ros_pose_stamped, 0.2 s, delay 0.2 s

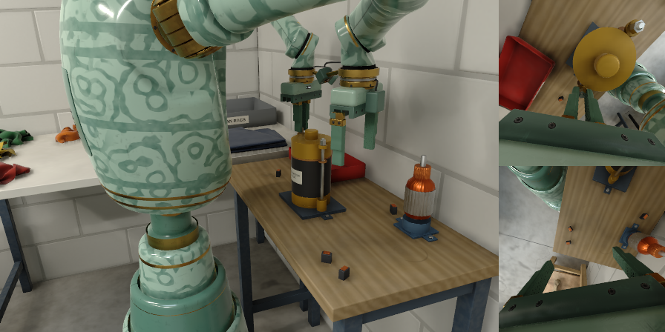R 327 -265 1014, -1 -1 -100, 88 48 -1, 110. L 377 58 981, -1 0 -100, -93 -37 1, 12. Base. Camera -77 -857 1243, 29 89 -34, 94 -33 -4
right_pose: {position: {x: 0.3271, y: -0.2654, z: 1.0139}, orientation: {x: -0.510, y: -0.860, z: 0.005, w: 0.001}}
right_gripper: {position: 0.1100}
left_pose: {position: {x: 0.3767, y: 0.0584, z: 0.9815}, orientation: {x: 0.827, y: -0.561, z: -0.003, w: 0.002}}
left_gripper: {position: 0.0121}
base: {forward: 0.0000, left: 0.0000, turn_left: 0.000}

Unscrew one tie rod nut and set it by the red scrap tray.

left_pose: {position: {x: 0.3763, y: 0.0587, z: 0.9816}, orientation: {x: 0.991, y: -0.137, z: -0.004, w: -0.001}}
left_gripper: {position: 0.0000}
base: {forward: 0.0001, left: 0.0000, turn_left: 0.000}
